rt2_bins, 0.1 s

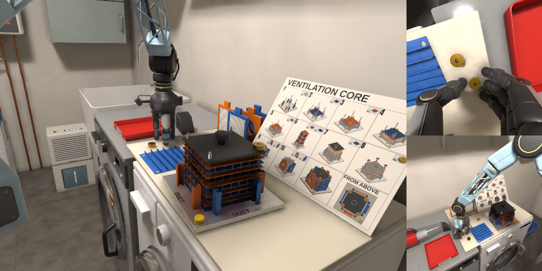R 711 191 36, 0 0 -100, 61 79 0, 37, tips 0 -29 175, 30 23 177, 0 31 178, -30 23 177. Base. Camera 92 -519 402, 71 60 -36, 65 -76 3

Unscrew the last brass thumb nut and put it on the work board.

0 128 128 128 128 128 128 193 128 128 128 128 128 128 128 126 129 128 129 129 128 128 128
